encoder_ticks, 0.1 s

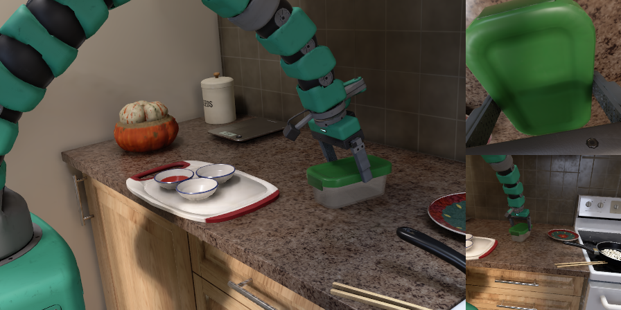R joints 16 16 -5 19 9 11 -2, 712 -127 981, 33 -8 -94, 19 98 -1, 97. Torso joints 402. Camera -79 -820 1359, 56 77 -30, 79 -61 -8
2228,2233,1986,2270,2147,2175,2027,97,402

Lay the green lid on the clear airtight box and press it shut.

2230,2235,1982,2270,2145,2172,2031,87,402
